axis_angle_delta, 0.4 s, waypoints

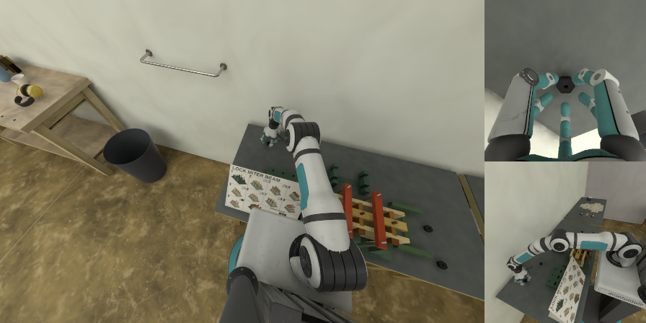R 725 223 45, 1 0 -100, 5 100 0, 48, tips 0 -32 147, 31 -10 147, 19 26 147, -19 26 146, -31 -10 147. Base. Camera 8 208 949, 48 14 -86, 29 -96 0

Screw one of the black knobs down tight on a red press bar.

position: 0.0 0.0 -2.6; rotation: 0.75 0.66 0.00 0.5; gripper: 4.8; thumb: 0.0 0.0 0.0; index: 0.1 0.0 0.0; middle: 0.0 0.0 0.0; ring: 0.0 0.0 0.0; little: -0.1 0.0 0.0
